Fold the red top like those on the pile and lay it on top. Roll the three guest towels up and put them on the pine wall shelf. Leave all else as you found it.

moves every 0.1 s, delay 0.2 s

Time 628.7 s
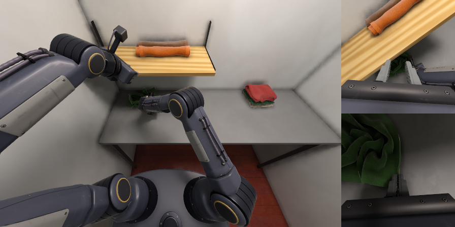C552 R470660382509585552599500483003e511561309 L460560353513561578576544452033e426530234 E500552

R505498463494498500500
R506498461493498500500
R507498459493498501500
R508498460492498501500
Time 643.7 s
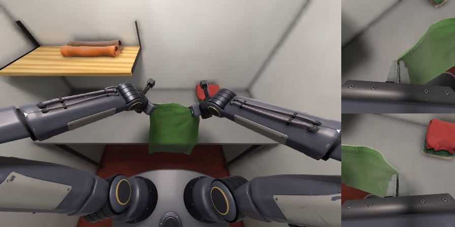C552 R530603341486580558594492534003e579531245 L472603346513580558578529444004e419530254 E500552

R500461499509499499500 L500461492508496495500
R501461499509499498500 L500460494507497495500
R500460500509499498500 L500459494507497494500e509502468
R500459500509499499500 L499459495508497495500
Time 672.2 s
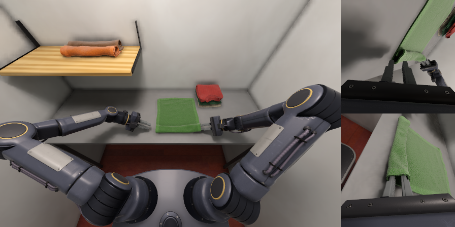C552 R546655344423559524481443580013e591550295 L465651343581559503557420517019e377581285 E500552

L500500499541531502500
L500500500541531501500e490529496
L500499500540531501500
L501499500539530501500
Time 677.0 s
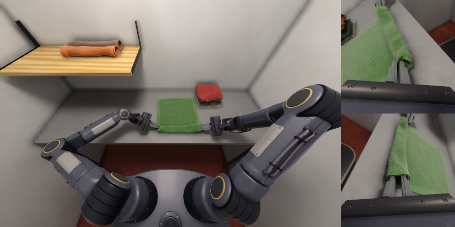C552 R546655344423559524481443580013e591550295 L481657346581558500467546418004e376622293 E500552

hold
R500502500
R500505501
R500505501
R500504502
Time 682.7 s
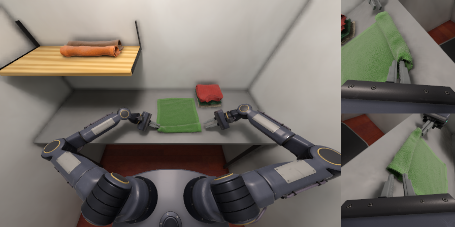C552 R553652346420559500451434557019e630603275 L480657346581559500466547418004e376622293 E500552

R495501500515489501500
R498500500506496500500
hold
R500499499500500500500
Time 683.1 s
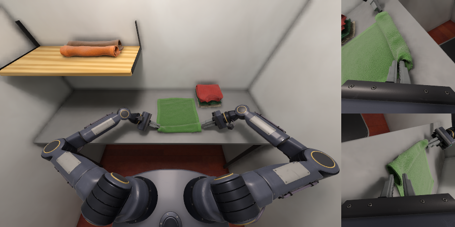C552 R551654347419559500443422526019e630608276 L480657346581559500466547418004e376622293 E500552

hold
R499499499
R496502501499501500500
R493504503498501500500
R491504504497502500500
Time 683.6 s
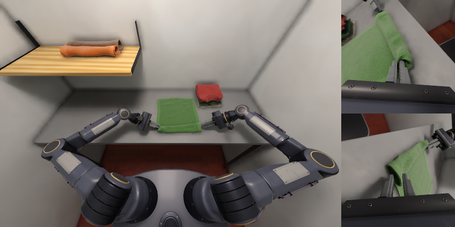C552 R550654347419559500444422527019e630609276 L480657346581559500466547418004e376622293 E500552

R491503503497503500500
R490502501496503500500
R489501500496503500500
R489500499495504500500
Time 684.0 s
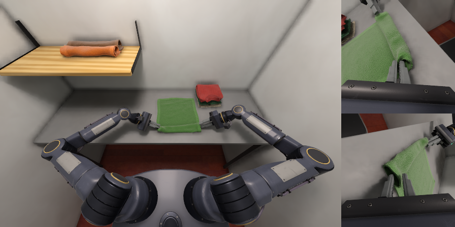C552 R547655348419558500445423532019e629609279 L480657346581559500466547418004e376622293 E500552

R489500499494505500500
R491500499493505500500
R493501499492506500497
R497501500491507500508
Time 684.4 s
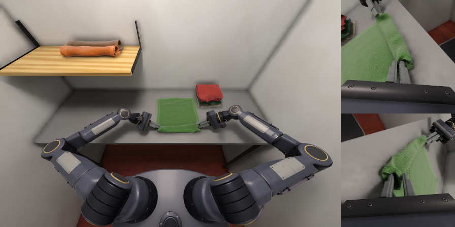C552 R542656348419558500447427543019e628607282 L480657346581559500466547418004e376622293 E500552

R499500500491507500500
R500500500491506500500e499497502
R500500499491506500497
R501500499490507500500
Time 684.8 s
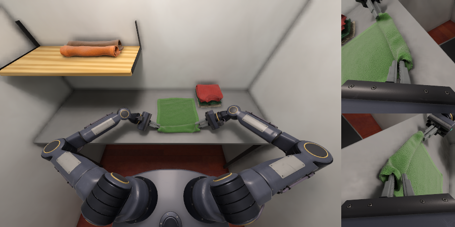C552 R541656349419558500452434557017e628604282 L480656346581559500467547418004e376621293 E500552

R501499500489508500500
R501500500489508500500
R501500500489508500493
R501500499488509500493
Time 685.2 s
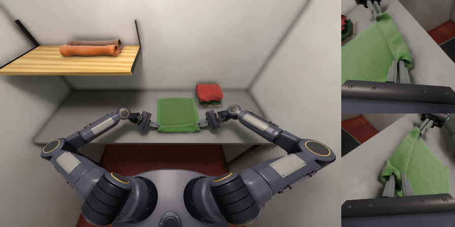C552 R542656349419558500459444572008e627602283 L480656346581559500466547418004e376621293 E500552

R501500499489508500495
R501500499493505500500
hold
hold
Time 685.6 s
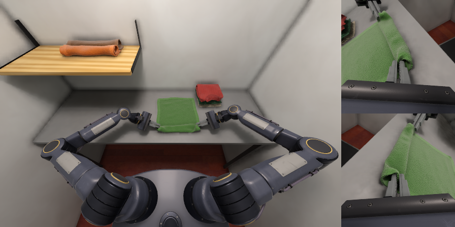C552 R542656349419558500466453582005e627599283 L480656346581559500466547418004e376621293 E500552

hold
hold
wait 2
R500495499494504503500 L496495500494496497500
R500490498488508506500 L493491500488492494500
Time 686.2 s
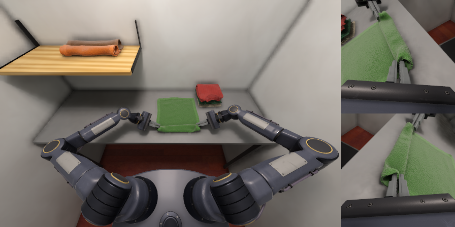C552 R542656349419558500466453582003e627599283 L480656346581559500466547418004e376621293 E500552

R500488497484510507500 L491489500485490493500
R500489497483511507500 L493488500483490493500
R500491498481511506500 L494490500481489494500
R500492498480512505500 L496493500480489495500
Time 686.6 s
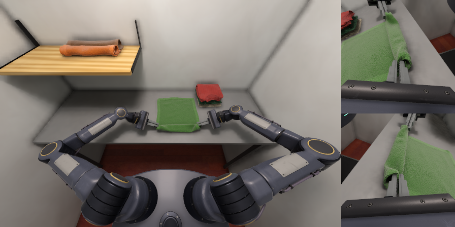C552 R542652348414551500481468593003e627599282 L478652347586551500481532407004e374622289 E500552

R500494499479512504500 L497495499479488496500
R501496499478512503500 L498496499477488497500e498495497
R501497499476512503500e498492503 L499497499476487497500
R501498499475513502500 L500498500475487498500
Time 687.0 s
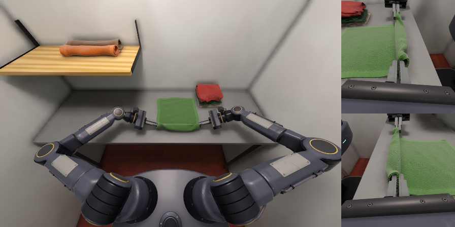C552 R542650348411545500501501600003e627597282 L477650347589545500500499400004e373621288 E500552

R500498499473513502500 L500498499473487498500
R500497499473513502500 L500496499473488498500
R500497499472513502500 L499497499472487498500
R500498499471513502500 L499498499471486498500
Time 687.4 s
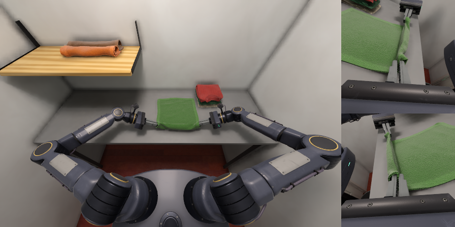C552 R542650348410543500516534593003e626592283 L477650347590543500516467407004e373616288 E500552

R500498499469514502500 L500498499469486498500
R500498499468515501500 L500498499468486498500
R500497499467515501500 L500498499467486499500
R500498499466515501500 L499498499466485499500e502484503
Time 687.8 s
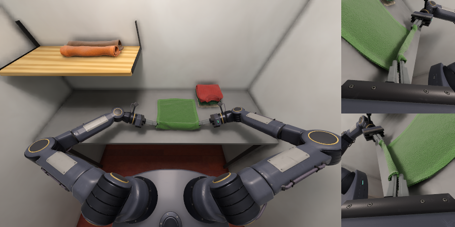C552 R542649348409541501531569566003e623586285 L477649347591541500530431434004e373609289 E500552

R500498499465515502500e493490507 L500498499465484499500
R500498499463515502500 L500498499463484499500
R500499499462515501500 L500498499462484499500
R500499499461516501500 L499498500461484499500
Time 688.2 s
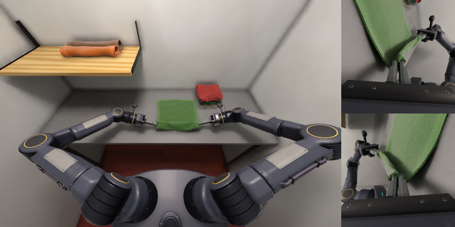C552 R542649348408539500538592510003e620581288 L477649347592539500539408490004e374602290 E500552

R500499499460517501500 L499499499460483499500
R500498499459517501500 L500499499459483499500
R500498499457517500500 L500499499458483500500e508481506
R501499499456518500500 L500499499457482500500
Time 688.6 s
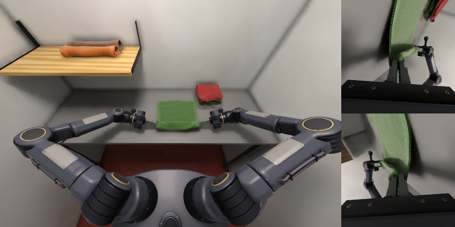C552 R542649348407538500534584457003e616575291 L477649347593538500534416543004e376593292 E500552

R500499499455519500500 L500499499455481500500
R500499499457518500500 L500499499457483500500
R500500500472511500500 L499499499472489500500
R501500500488505500500 L499499499488495500500
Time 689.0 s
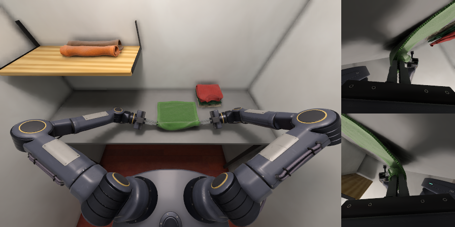C552 R542648348407538500517541410003e610570295 L477648347593538500517459589004e381584295 E500552

hold
hold
R501499499498501500500 L500500499498499500500
R503499498488505501500 L502499499488495499500
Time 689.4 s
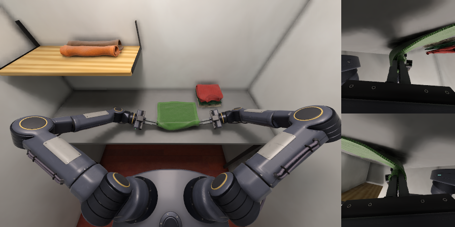C552 R542648348407538500512531406003e609569295 L477648347593537500513469594004e381583295 E500552

R504498498476509501500e498498502 L504499499476491499500
R505499498469512501500 L505499499469488499500
R504499498468512501500 L504499500468487499500
R502499498468513501500 L502499499468487500500e509490505
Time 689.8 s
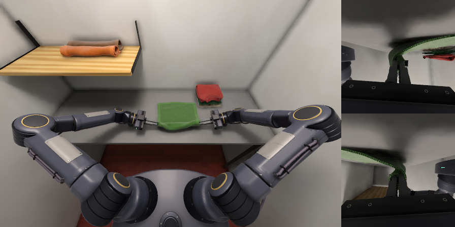C552 R544648348407537500502504400003e608569296 L478648347593536500502496600004e384581298 E500552

R501499499467513500500 L500498499467488500500
R500499499466513500500 L499499499466487500500
R500499499466513500500 L499499500466487500500
R500499499466513500500 L500499499466487500500
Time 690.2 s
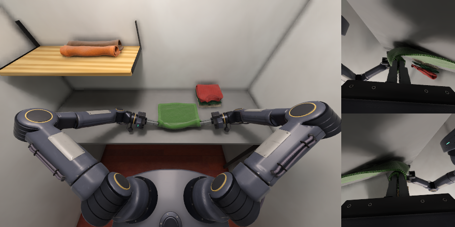C552 R544648347407536500484459410003e605566298 L479648347593536500484541590004e388576300 E500552

R500498499466513500500 L500499499466487500500
R500499499466513500500 L500499498466487501500
R499499499466513500500 L500499498466487500500e509492504
R500499499465513500500 L500499499465487500500
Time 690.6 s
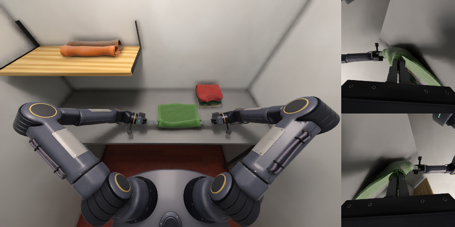C552 R544648347407536500469420449003e601564300 L479648347593536500469580551004e393571302 E500552

R500499499464514500500 L499500499465487500500
R500499499465514500500 L500499499465487500500
R500499499466513500500 L500499499466487500500
R500499499478508500500 L500499499478491500500
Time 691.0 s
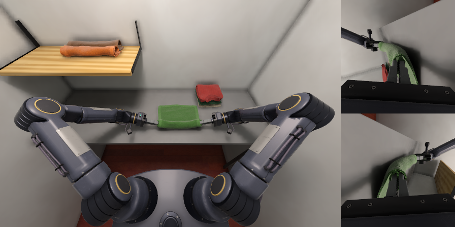C552 R544648347407536500464407499003e597562303 L478648347593536500464593501004e397567303 E500552

R500500499491503500500
L500499499499500500500
hold
hold
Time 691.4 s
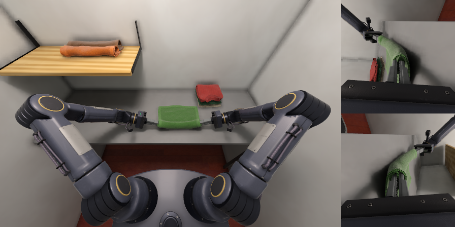C552 R544648347407536500465408514003e596562304 L479648347593536500465593487004e399566304 E500552

R499500499486509499500 L499501499486491501500
R498502499473517498500 L498503499472483502500
R498503498469520498500 L498504499469480502500e505490497
R499504498474518498500 L499504499474482502500e504492496
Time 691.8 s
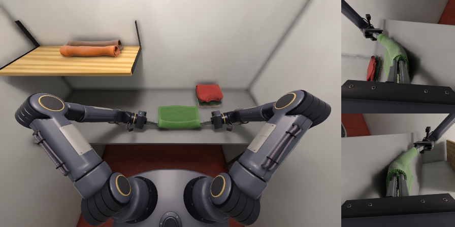C552 R544649347407538505467415540003e595560303 L478649347592538505467585460004e400564304 E500552

R500505499479516497500 L499505499480484503500
R500506499484515496500 L500506499483485504500
R501506500487514496500 L500506500487486504500
R501507499488514495500 L500507499488487505500
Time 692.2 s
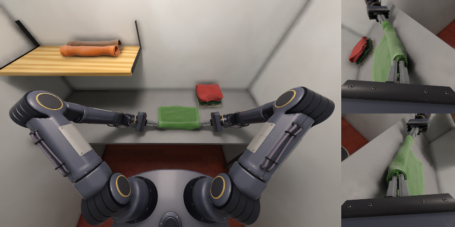C552 R544651347411544514477431569003e592557302 L478651347589544514477569431004e402560302 E500552

R500508499490513494500 L499508499490487505500
R500509499491512493500 L499508499491487506500
R500510499493511493500 L499509499493489507500
R501509499494510493500 L500509499494490508500
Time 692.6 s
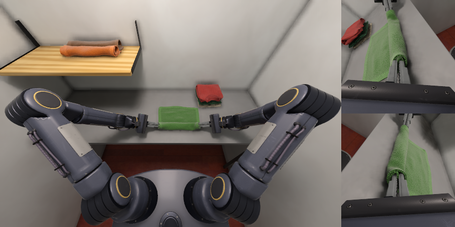C552 R544655347418553522485443581003e589553300 L478654347582553523485557419004e404557301 E500552

R501506499497506495500 L499506499
L499502500499497502500
R501501500500501499500
R501500499
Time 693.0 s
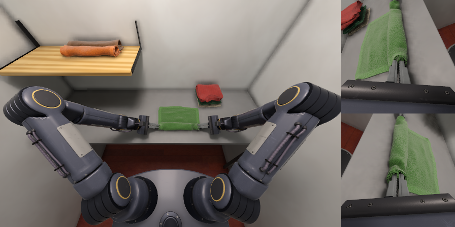C552 R543657347423558526488447584003e588551299 L478657347577559526488553416004e405556301 E500552

hold
R501500499500500499510
hold
hold
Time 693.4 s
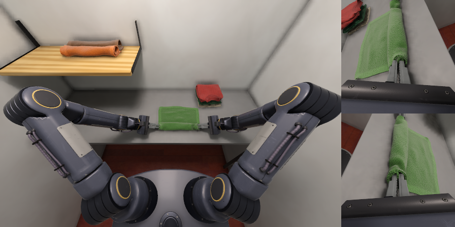C552 R543657347423559526488447584006e588551299 L478657347577559526488553416004e405556301 E500552

R501499499500500500500
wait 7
R502499499
R504498499501499500500
R508498499501498499500
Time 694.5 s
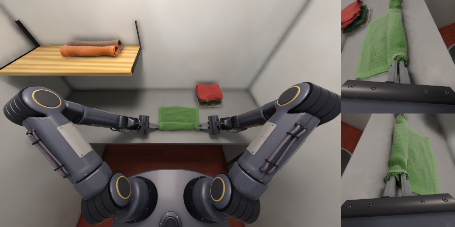C552 R544657347423559526488447584011e588551299 L478657347577559526488553416004e405556301 E500552

R512498498502498499500
R514497498503497499500
R516496498503497499500
R518496498503496499500
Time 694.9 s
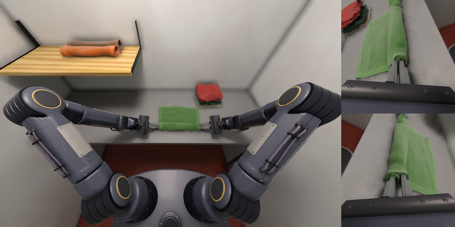C552 R547656347423559526486445582012e589551298 L478657347577559526488553416004e405556300 E500552

R518497497503496499500
R512498497502497499500
R504498499
hold
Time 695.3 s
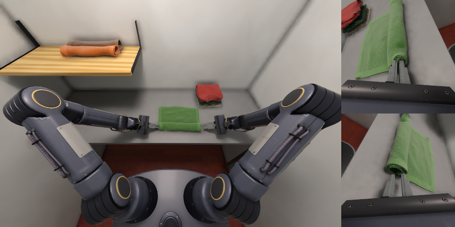C552 R554655346423559524481442579013e590551297 L478657347577559526488553416004e405556300 E500552

hold
hold
hold
R501497498514487497500e507502498
R503495498528474493500
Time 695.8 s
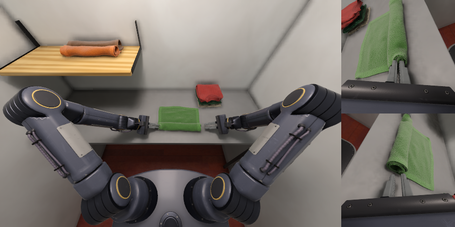C552 R555655346423559524480442579013e590551297 L478657347577559526488553416004e405556300 E500552

R504494498535468492500
R503495497536468492503
R503495497537467493500
R503495497537468493500
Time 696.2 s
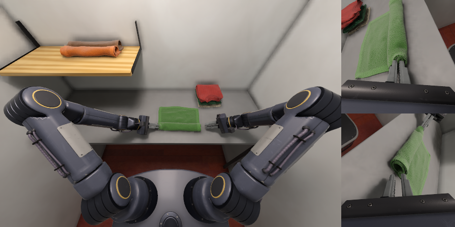C552 R556653345420558517447419525013e594552295 L478657347577559526488553416004e405556301 E500552

R502496498537469494500
R502496498538469494500
R501497499539469494500
R501498499540470495500
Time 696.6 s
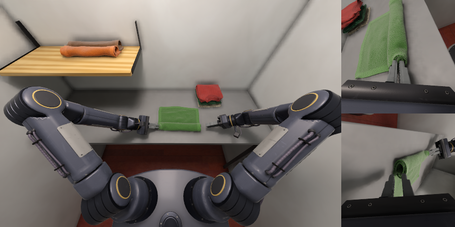C552 R557652345419558511444429458016e597554294 L478657347577559526488553416004e405556301 E500552

R500499499540469495500
R500498498540469495500e512507493
R500498499542468495500
R501498499543468496500
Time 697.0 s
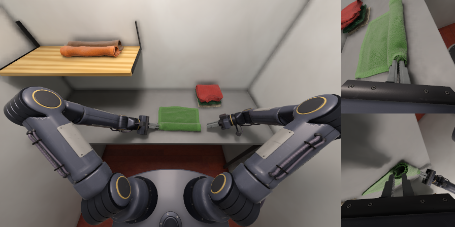C552 R557651345419558509466465413016e601556291 L478657347577559526488553416004e405556301 E500552

R500499499544467496500
R500499499543467496503
R500499499544467496500
R500498499545466496500
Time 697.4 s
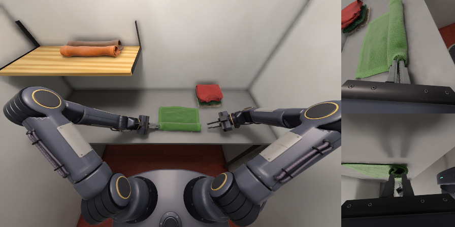C552 R557651345419558506510524404016e605558289 L478657347577559526488553416004e405556300 E500552

R500498499544467497500
R499498499544466497500
R500499499544467497500
R500499499544467497500e514513492
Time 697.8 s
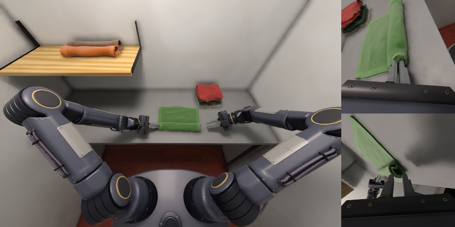C552 R557650345419559504552575459019e610562286 L478657347577559526488553416004e405556301 E500552

R500499499543467498500
R500499499543467498500
R500499499543467498500
R499499499541469498500
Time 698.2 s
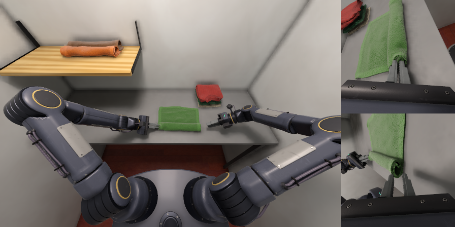C552 R558650345419559502556575534019e615567282 L478657347577559526488553416004e405556301 E500552

R499499499540469499500
R499499499540469499503
R500499499538471499500
R500499499538471499500
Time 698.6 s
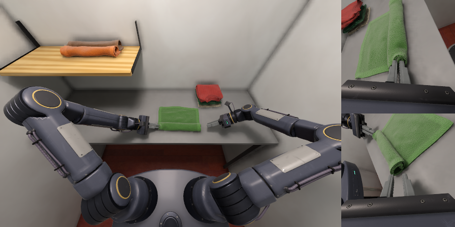C552 R558650345420560501530539587019e620573280 L478657347577559526488553416004e405556301 E500552

R500499499537472500500
R500499499535473500500e511522493
R500499499535474500500
R499499499533475500500
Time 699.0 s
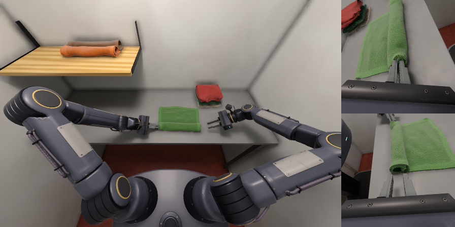C552 R558650345420560500492489599022e624581277 L478657347577559526488553416004e405556301 E500552

R498499499531477500500
R497500500530478500500
R495500500529479500500
R494501500527480500500
